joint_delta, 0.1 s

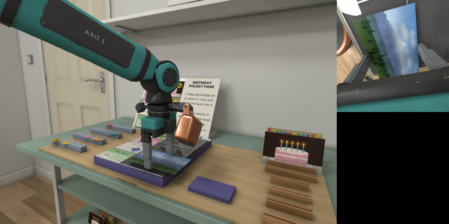R joints 34 -3 116 0 67 72, 506 -300 55, 0 0 -100, 96 -27 0, 101. Camera -8 -464 288, 95 26 -19, 26 -97 0

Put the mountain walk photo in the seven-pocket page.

R499502503500495501497
